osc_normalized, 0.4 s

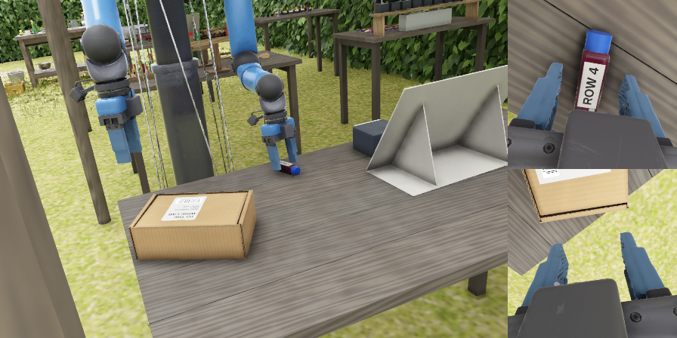R 673 -221 229, 4 2 -100, 92 -39 3, 56. L 452 202 32, 14 7 -99, 42 -91 0, 60. Base. Camera 1612 -206 536, -89 24 -39, 30 95 -11

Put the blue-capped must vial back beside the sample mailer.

[0.000, 0.000, 0.000, 0.000, 0.000, 0.000, -0.20, 0.002, 0.003, -0.079, 0.000, 0.000, 0.000, 0.51, 0.000, 0.000, 0.000]
